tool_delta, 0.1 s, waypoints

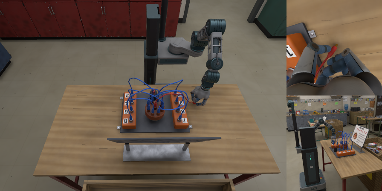R 383 947 694, -10 100 1, 53 6 -85, 23, tips 0 -26 157, -15 0 130, 0 16 157, 23 0 97. Base. Camera 990, 0 78 62, 100 0 0

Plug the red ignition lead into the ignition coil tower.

R499499507500499501499t500500500i498500497m500500500r501500502 B500500500
